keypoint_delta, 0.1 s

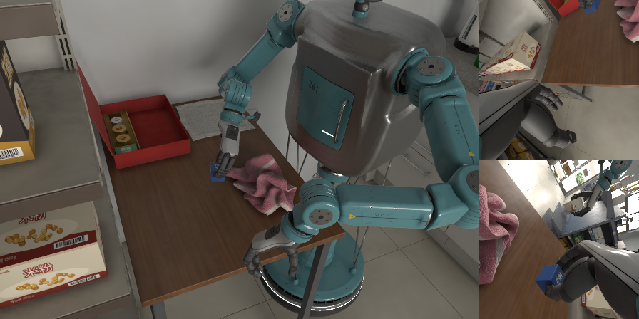R -32 708 822, -38 92 -6, 11 -2 -99, 35, tips 15 21 125, 21 70 125, 4 71 125. L 104 695 476, 19 97 -17, 95 -23 -23, 56, tips 15 -11 124, 21 -82 126, 4 -82 126. Base. Camera 827, 3 63 77, 100 -4 0

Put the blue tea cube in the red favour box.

R465502535500498494487498523t501514498i499492498m500495499 L500500500504499499496501501t500500500i500499500m500499500 B500500500
